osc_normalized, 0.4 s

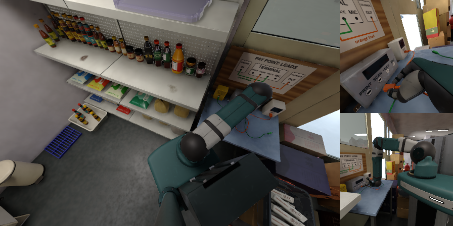R 194 -598 61, 67 -57 -48, -65 -76 -1, 6, tips 16 30 124, 16 58 125, 6 44 63. Base. Camera 0 142 867, 46 -23 -86, -45 -89 0

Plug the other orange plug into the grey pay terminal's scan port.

[0.024, -0.298, -0.087, -0.008, -0.014, -0.015, 1.00, 0.013, 0.075, -0.038, 0.013, -0.069, -0.043, 0.001, 0.006, 0.001, 0.000, 0.000, 0.000]
